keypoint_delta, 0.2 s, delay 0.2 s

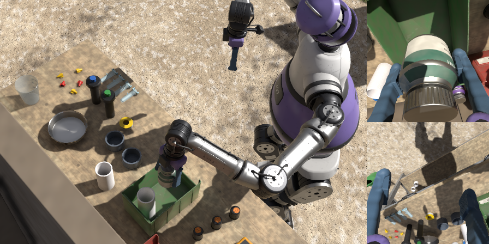R 227 1425 1248, 0 100 0, -4 0 -100, 100. L 4 1557 834, -14 98 -14, 67 0 -74, 70. Camera 1741, 3 83 56, 100 -4 0

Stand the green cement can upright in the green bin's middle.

R500500500 L494499495491500506505500492
